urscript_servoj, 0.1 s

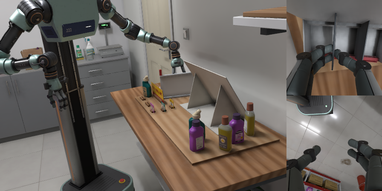R joints -36 38 139 29 -96 27, 233 -299 215, 0 0 -100, 100 0 0, 57, tips 0 -37 145, 12 36 146, -12 36 146. L joints -5 51 67 66 -63 20, 398 577 118, 19 -12 -97, -73 -68 -6, 0, tips 0 7 145, 12 -8 146, -12 -9 146. Torso joints 917. Base. Camera 1371 -968 667, -61 71 -34, 78 62 -10
servoj([-0.6317, 0.6558, 2.4303, 0.5131, -1.6670, 0.4789]) # right
rq_move(141) # right
set_thumb([0.000, -0.037, 0.145]) # right
set_index([0.012, 0.036, 0.146]) # right
set_middle([-0.012, 0.036, 0.146]) # right
servoj([-0.0895, 0.8946, 1.1770, 1.1564, -1.1016, 0.3430]) # left
rq_move(255) # left
set_thumb([0.000, 0.007, 0.145]) # left
set_index([0.012, -0.008, 0.146]) # left
set_middle([-0.012, -0.009, 0.146]) # left
set_torso([0.917])
set_base([0.000, 0.000, 0.0000])

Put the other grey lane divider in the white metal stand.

rq_move(140) # right
set_thumb([0.000, -0.038, 0.145]) # right
set_index([0.012, 0.037, 0.146]) # right
set_middle([-0.012, 0.037, 0.146]) # right
servoj([-0.0758, 0.8779, 1.1544, 1.1427, -1.0983, 0.3278]) # left
set_thumb([0.000, -0.005, 0.139]) # left
set_index([0.012, 0.001, 0.143]) # left
set_middle([-0.012, 0.000, 0.143]) # left
set_base([0.000, 0.000, 0.0001])
